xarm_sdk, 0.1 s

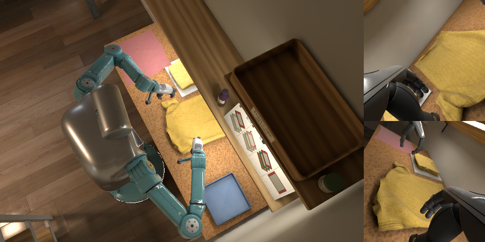R 358 -251 126, -6 6 -100, 73 68 -1, 46, tips 15 16 124, 21 77 125, 4 78 125. L 409 79 125, -3 1 -100, -93 37 3, 45, tips 15 -17 124, 21 -76 125, 4 -77 125. Base. Camera 108 -497 1698, 17 25 -95, 81 -59 -1
right.set_servo_cartesian([358.0, -251.0, 125.8, -179.7, -4.8, 132.9])
right.set_gripper_position(411)
right.move_thumb(14.8, 16.1, 124.3)
right.move_index(21.2, 77.4, 125.3)
right.move_middle(3.9, 77.6, 125.4)
left.set_servo_cartesian([409.5, 78.7, 125.3, 178.1, 0.0, -111.8])
left.set_gripper_position(395)
left.move_thumb(15.3, -17.0, 124.4)
left.move_index(21.0, -76.4, 125.3)
left.move_middle(4.0, -76.8, 125.2)
base.move(0.0, 0.0, 0.0)

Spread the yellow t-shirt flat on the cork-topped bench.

right.set_servo_cartesian([350.9, -240.5, 114.7, -180.2, -3.4, 142.0])
right.move_thumb(14.9, 15.8, 124.3)
right.move_index(21.1, 76.7, 125.3)
right.move_middle(4.0, 76.8, 125.3)
left.set_servo_cartesian([403.7, 80.1, 114.3, 178.6, 0.0, -113.8])
left.set_gripper_position(387)
left.move_thumb(15.2, -17.4, 124.4)
left.move_index(21.0, -76.8, 125.3)
left.move_middle(4.0, -75.8, 125.2)
